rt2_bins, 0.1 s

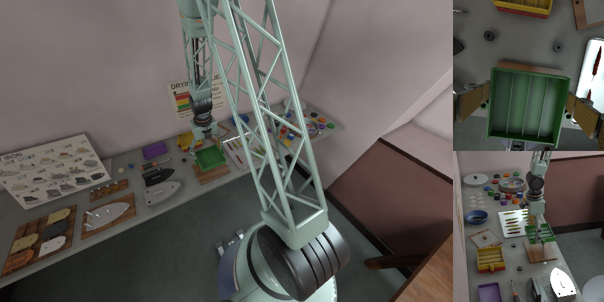R 632 -3 139, 0 0 -100, 0 -100 0, 147. Base. Head -28 49. Camera 49 174 838, 58 -31 -75, -47 -88 0

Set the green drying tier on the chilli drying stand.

0 128 128 117 128 128 128 53 128 128 128 128 128
